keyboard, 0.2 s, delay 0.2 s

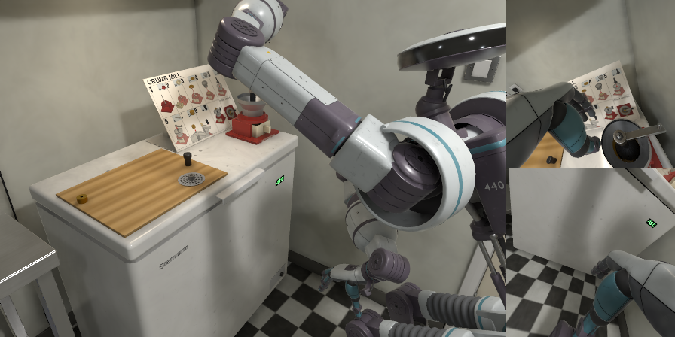R 291 907 795, 0 100 0, -64 0 77, 119, tips 21 -14 152, 30 130 154, 6 130 155. L -31 291 1371, 1 100 7, 94 1 -34, 44, tips 21 -26 153, 34 -90 154, 9 -90 154. Base. Camera 1428, 0 47 88, 100 -1 0

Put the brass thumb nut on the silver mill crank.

L> a32 f4 s35 e3
